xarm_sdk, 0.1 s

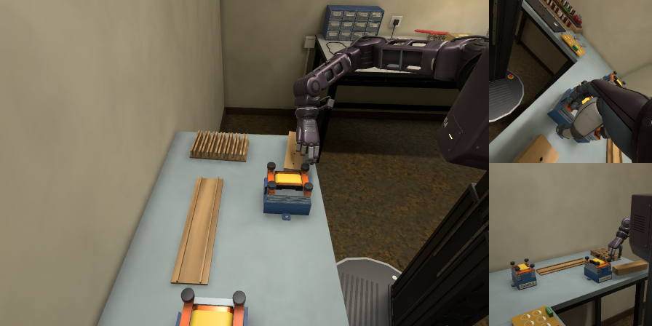R 420 -28 121, 1 0 -100, -37 93 0, 37, tips 12 13 104, 20 65 105, 6 60 104, -9 34 55, -18 33 50. Base. Camera 382 652 662, 25 -71 -66, -94 -34 1
arm.set_servo_cartesian([419.5, -27.5, 121.4, 180.0, 0.4, -158.0])
arm.set_gripper_position(391)
arm.move_thumb(12.4, 13.1, 104.2)
arm.move_index(19.7, 65.4, 105.1)
arm.move_middle(5.5, 60.1, 103.5)
arm.move_ring(-8.6, 34.1, 55.0)
arm.move_little(-18.3, 32.9, 50.0)
base.move(0.0, 0.0, 0.0)

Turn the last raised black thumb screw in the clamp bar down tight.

arm.set_servo_cartesian([411.4, -20.7, 119.1, 180.2, 0.2, -157.8])
arm.set_gripper_position(465)
arm.move_thumb(12.6, 12.5, 104.2)
arm.move_index(19.7, 65.6, 105.1)
arm.move_middle(6.5, 74.1, 106.6)
arm.move_ring(-8.6, 34.1, 55.2)
arm.move_little(-18.1, 32.9, 50.0)
base.move(0.3, 0.1, 0.0)
